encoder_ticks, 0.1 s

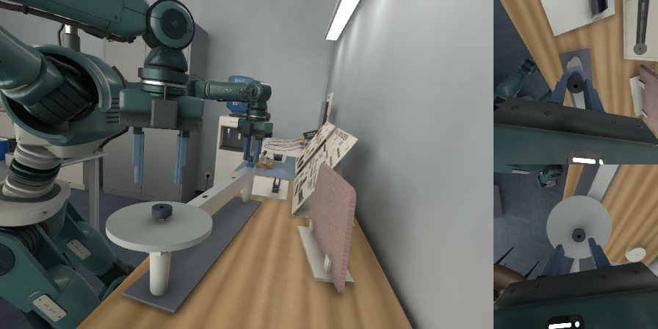R joints 43 128 -38 129 -61 83 -79, 232 -437 212, -1 1 -100, 100 1 -1, 47. L joints 98 0 -92 57 -81 92 87, 535 -33 158, -1 -1 -100, 50 -87 1, 30. Torso joints 351. Base. Camera 210 -868 337, 34 91 -22, 94 -33 11
2542,3501,1621,3511,1350,2996,1153,47,3165,2049,999,2699,1122,3098,3041,30,351,0,0,2048

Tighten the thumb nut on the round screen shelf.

2541,3500,1621,3511,1350,2996,1154,47,3160,2050,996,2700,1119,3092,3041,25,351,0,0,2048
